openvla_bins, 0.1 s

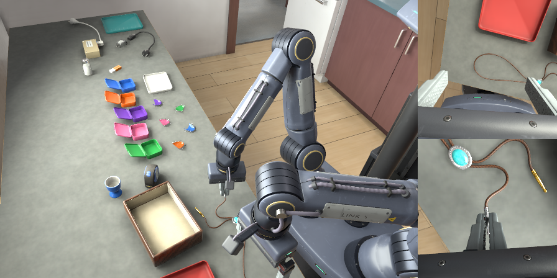R 51 170 1083, -3 71 70, -99 6 -10, 5. L 103 239 678, -2 72 70, -54 -60 60, 110. Camera 928, 2 -72 -70

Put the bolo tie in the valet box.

129 116 116 127 127 129 1 128 128 128 128 128 128 255
